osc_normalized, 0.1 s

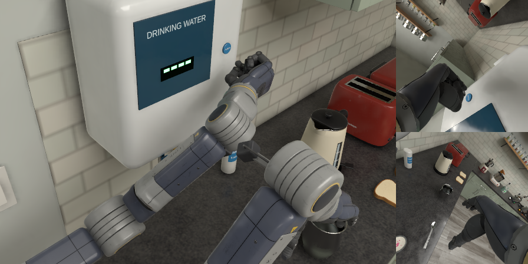R 575 -94 420, 0 0 -100, 100 0 0, 96, tips 15 -12 123, 21 106 124, 4 106 125, -13 107 122, -28 104 102. L 755 234 540, 41 91 12, -91 40 7, 0, tips 21 -44 80, 18 -47 124, 6 -44 75, -10 -40 66, -22 -38 60. Camera 142 -247 932, 57 56 -60, 72 -69 4

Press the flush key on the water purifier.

[0.000, 0.000, 0.000, 0.000, 0.000, 0.000, -1.00, 0.000, 0.000, 0.000, 0.000, 0.000, 0.000, 0.000, 0.000, 0.000, 0.000, 0.000, 0.000, 0.000, 0.000, 0.000, -0.001, 0.026, 0.034, -0.020, -0.046, -0.017, 1.00, 0.000, 0.000, 0.000, 0.000, 0.000, 0.000, 0.000, 0.000, 0.000, 0.000, 0.000, 0.000, 0.000, 0.000, 0.000]
